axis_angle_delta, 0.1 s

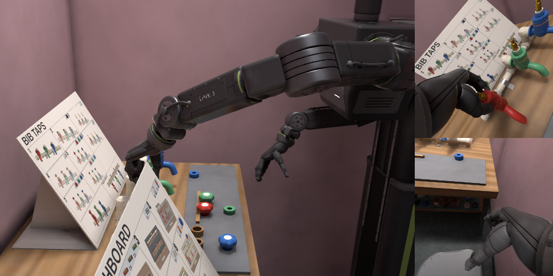R 207 -198 -25, -3 54 -84, 84 -44 -31, 81, tips 13 -10 103, 18 89 104, 3 90 105, -11 90 102, -24 88 86. L 612 169 140, -2 1 -100, -88 48 2, 23, tips 12 -21 104, 21 -55 106, 6 -56 105, -8 -34 48, -18 -34 43. Camera 573 1100 570, -10 -94 -33, -99 10 3

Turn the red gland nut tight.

right position: 0.0 0.0 0.0
left position: 0.2 0.1 0.1; rotation: -0.02 -0.01 -1.00 25.5; gripper: 0.8; thumb: 0.2 -2.3 -0.7; index: -0.3 1.3 -0.4; middle: 0.0 1.1 -0.4; ring: 0.0 0.0 0.0; little: 0.0 0.0 0.0
